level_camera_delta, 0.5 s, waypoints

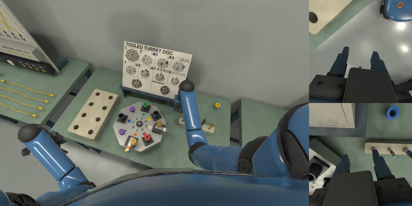R 163 772 434, 0 100 0, 100 0 -8, 53. L -483 746 185, 0 100 0, 44 0 -90, 52. Base. Head -11 58. Camera 1718, 0 85 53, 100 0 0

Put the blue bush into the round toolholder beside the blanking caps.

R599541554500498500500 L501499500500500500500 B500500500 E501500
